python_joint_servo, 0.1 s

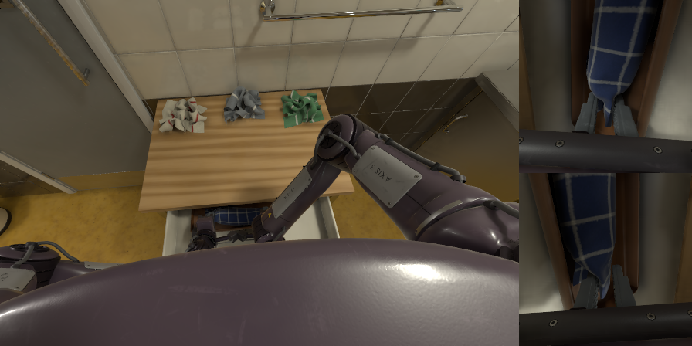R joints 66 -3 -146 92 -46 -71 104, 359 -56 27, 71 0 -70, 70 0 71, 17. L joints 29 40 -113 97 54 -51 -27, 359 141 26, 71 0 -70, -70 0 -71, 18. Torso joints 770. Base. Camera 118 -6 787, 47 -5 -88, -11 -99 0
right.servo_j([1.147, -0.054, -2.555, 1.605, -0.807, -1.241, 1.809])
right.gripper.move(0.017)
left.servo_j([0.504, 0.699, -1.974, 1.691, 0.941, -0.897, -0.464])
left.gripper.move(0.018)
torso.move(0.770)
base.move(0.000, 0.000, 0.000)

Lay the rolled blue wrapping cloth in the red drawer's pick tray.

right.servo_j([1.155, -0.029, -2.556, 1.632, -0.777, -1.245, 1.780])
right.gripper.move(0.018)
left.servo_j([0.504, 0.718, -1.979, 1.704, 0.939, -0.890, -0.461])
left.gripper.move(0.019)
torso.move(0.768)
